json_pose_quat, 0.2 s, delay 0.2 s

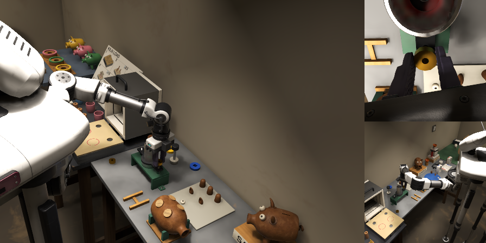R 706 -66 121, -1 0 -100, 98 -18 -1, 28. Base. Camera -212 -686 1012, 73 42 -53, 54 -83 8
{"arm": {"position": [0.706, -0.066, 0.121], "rotation": [0.002, -0.768, -0.640, 0.002], "gripper": 0.028}, "base": [0.000, 0.000, 0.000]}

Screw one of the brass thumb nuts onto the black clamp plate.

{"arm": {"position": [0.706, -0.066, 0.108], "gripper": 0.000}}
